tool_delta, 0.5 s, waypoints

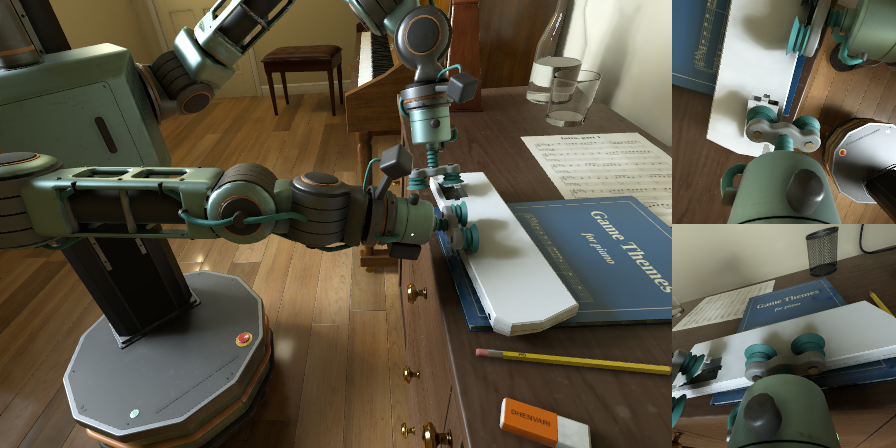R 143 277 352, 97 24 1, 1 1 -100, 40. L 118 277 460, 7 93 -37, -100 6 -3, 0. Camera 782, -5 59 81, 100 8 0

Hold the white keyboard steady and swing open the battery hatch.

R487499501500499500500 L496497494497543500500
